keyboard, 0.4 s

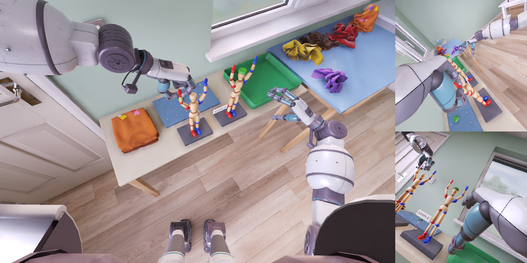R 357 617 469, -66 50 56, -38 -87 33, 119, tips 21 -14 152, 30 130 154, 6 130 154. L -61 461 398, 9 99 7, -94 11 -33, 0, tips 24 -42 133, 27 -68 134, 9 -56 79. Base. Camera 1510, 0 88 47, 100 0 0

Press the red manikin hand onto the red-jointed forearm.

L> d5 r2 w2
